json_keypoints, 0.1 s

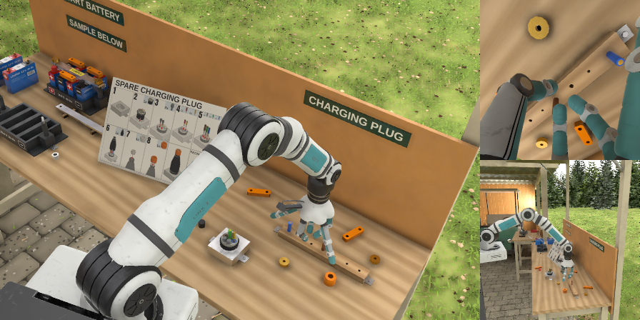R 623 -263 90, -1 1 -100, 89 -45 -1, 21, tips 0 -18 146, 112 -36 130, 11 15 147, -11 15 147, -110 -36 132. Base. Camera -404 -348 1207, 73 22 -65, 33 -94 5
{"arm": {"points": [624.1, -263.8, 210.0, 604.6, -253.8, 90.3, 640.9, -272.1, 89.8], "thumb": [0.0, -18.0, 146.4], "index": [111.8, -36.5, 130.1], "middle": [10.7, 14.7, 146.9], "ring": [-11.3, 15.2, 147.0], "little": [-110.1, -35.8, 131.7]}, "base": [0.0, 0.0, 0.000]}

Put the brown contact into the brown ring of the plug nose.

{"arm": {"points": [635.4, -301.0, 205.9, 616.0, -293.5, 86.0, 653.9, -309.0, 85.9], "thumb": [0.0, -18.1, 146.4], "index": [114.0, -37.2, 127.8], "middle": [10.7, 14.8, 146.9], "ring": [-11.3, 15.3, 147.0], "little": [-113.4, -36.8, 128.3]}}
